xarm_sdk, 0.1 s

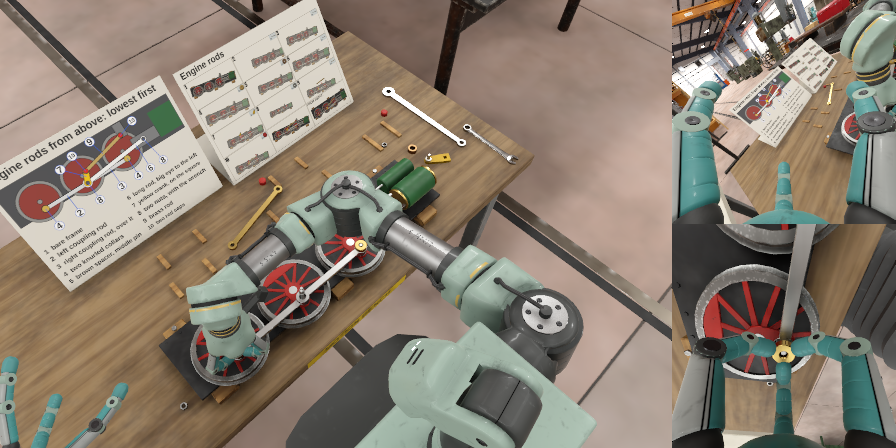R 427 72 64, 0 0 -100, -93 36 0, 20, tips 0 -18 132, 15 8 132, -15 8 132. L 459 308 315, 68 -73 -7, -74 -68 -1, 142, tips 0 82 147, 71 -41 147, -71 -41 147. Base. Camera 38 170 1071, 39 -37 -84, -69 -73 0
right.set_servo_cartesian([427.2, 71.7, 64.0, -180.0, 0.3, -111.0])
right.set_gripper_position(118)
right.move_thumb(0.0, -18.4, 131.6)
right.move_index(15.5, 8.4, 132.3)
right.move_middle(-15.4, 8.5, 131.6)
left.set_servo_cartesian([459.1, 308.1, 315.3, -168.5, -85.9, -58.9])
left.set_gripper_position(850)
left.move_thumb(0.0, 82.0, 146.6)
left.move_index(71.1, -41.0, 146.5)
left.move_middle(-71.1, -41.0, 146.5)
base.move(0.0, 0.0, 0.0)

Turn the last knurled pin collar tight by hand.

right.set_servo_cartesian([427.0, 71.4, 63.7, -180.0, 0.2, -145.5])
right.set_gripper_position(31)
right.move_thumb(0.0, -14.4, 130.6)
right.move_index(8.5, 5.4, 128.3)
right.move_middle(-9.4, 4.5, 128.6)
left.set_servo_cartesian([459.1, 307.7, 315.3, -168.6, -85.8, -58.7])
base.move(0.2, -0.2, 0.0)
